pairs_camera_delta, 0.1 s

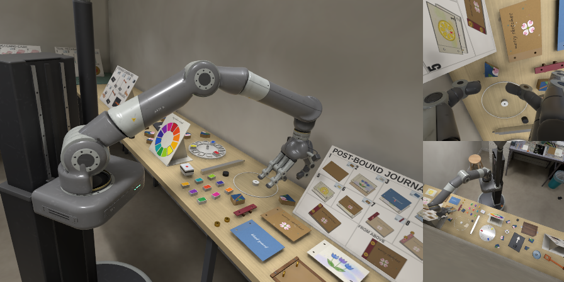R 312 147 1023, -7 91 40, -94 7 -34, 46, tips 0 -36 158, 30 120 162, 0 34 160, -30 120 162. Base. Camera 625, 12 -91 -40

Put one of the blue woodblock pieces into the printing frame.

position x=-1 y=+12 z=+21 rotation rx=-0.3 ry=+0.8 rz=+3.6 grip=+1 thumb thumb_x=+0 thumb_y=-1 thumb_z=+1 index index_x=+0 index_y=+3 index_z=-3 middle middle_x=+0 middle_y=+0 middle_z=+0 ring ring_x=+0 ring_y=+3 ring_z=-3 | base forward=+0 left=+0 turn_left=+0.0
